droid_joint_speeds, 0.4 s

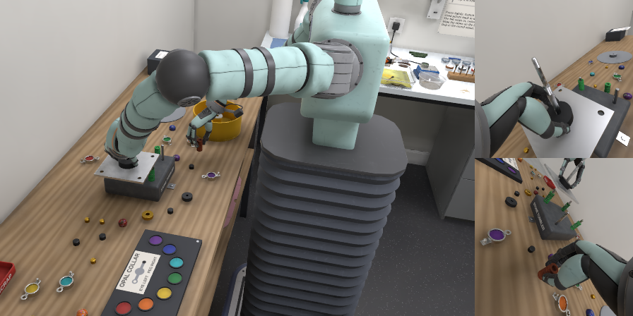R joints 23 37 -53 116 39 -75 54, 364 -77 57, 0 0 -100, 82 57 0, 11, tips 13 28 104, 20 52 106, 6 52 105. L joints 89 60 -124 95 41 7 90, 497 186 143, -16 -42 -89, -94 35 0, 41, tips 13 -14 105, 20 -67 105, 5 -67 105. Torso joints 342. Base. Camera 99 1081 822, 10 -82 -57, -98 -17 7

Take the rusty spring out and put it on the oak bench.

[-0.06, -0.03, -0.05, -0.16, -0.15, 0.21, -0.09, 1.00, 0.000, 0.000, 0.000, 0.000, 0.000, 0.000, 0.000, 0.000, 0.000, 0.00, 0.00, 0.00, 0.01, 0.00, -0.01, 0.00, 0.68, 0.000, 0.000, 0.000, 0.000, 0.000, 0.000, 0.000, 0.000, 0.000, 0.000, 0.000, 0.000, 0.000]
